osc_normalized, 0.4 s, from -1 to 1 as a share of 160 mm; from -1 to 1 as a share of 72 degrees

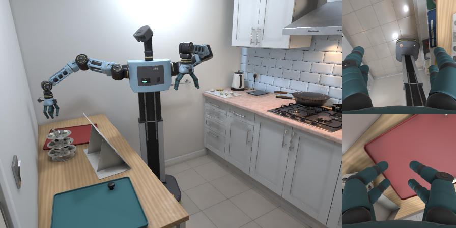R 70 -738 211, 1 0 -100, -94 33 -1, 34, tips 18 -25 131, 19 25 131, -19 25 131, -19 -24 131. L 513 161 458, 0 0 -100, 0 -100 0, 112, tips 19 66 131, 19 -66 131, -19 -66 131, -19 66 131. Base. Camera 1821 -196 760, -93 18 -33, 20 98 -3

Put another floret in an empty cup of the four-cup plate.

[-0.061, -0.007, -0.007, -0.002, 0.005, 0.061, 0.39, 0.000, 0.000, 0.000, 0.000, 0.000, 0.000, 0.000, 0.000, 0.000, 0.000, 0.000, 0.000, 0.000, 0.000, 0.000, 0.000, 0.000, 0.000, -1.00, 0.000, 0.000, 0.000, 0.000, 0.000, 0.000, 0.000, 0.000, 0.000, 0.000, 0.000, 0.000, 0.000, 0.000, 0.000]
